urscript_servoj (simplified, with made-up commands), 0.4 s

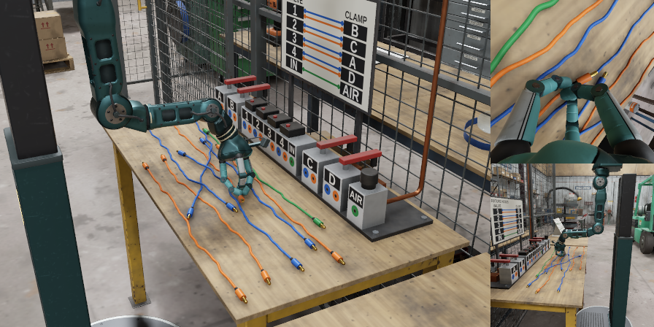R joints -1 -6 92 -16 -54 154, 389 -98 838, -6 -54 -84, -91 -31 27, 3, tips 0 -10 149, -10 -6 133, -6 4 149. Torso joints 811. Base. Camera -181 -1374 1605, 37 82 -44, 91 -42 -2
servoj([-0.0176, -0.1002, 1.6050, -0.2792, -0.9455, 2.6805])
rq_move(250)
set_thumb([0.000, -0.010, 0.149])
set_index([-0.010, -0.006, 0.133])
set_middle([-0.006, 0.004, 0.149])
set_torso([0.811])
set_base([0.000, 0.000, 0.0000])

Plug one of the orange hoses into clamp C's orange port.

servoj([-0.0135, -0.1005, 1.5945, -0.2769, -0.9380, 2.6788])
rq_move(222)
set_index([-0.009, -0.005, 0.134])
set_middle([-0.028, 0.016, 0.157])
set_base([0.000, 0.000, -0.0002])
